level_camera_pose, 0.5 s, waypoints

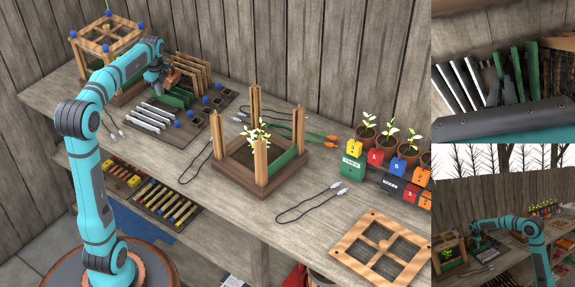R -352 1383 1799, 0 100 0, 58 0 82, 7. Base. Camera 2298, -6 69 73, 100 9 0
R412846700500600500558500582007 B500500500

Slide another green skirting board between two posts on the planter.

R419821693500600500559500581000
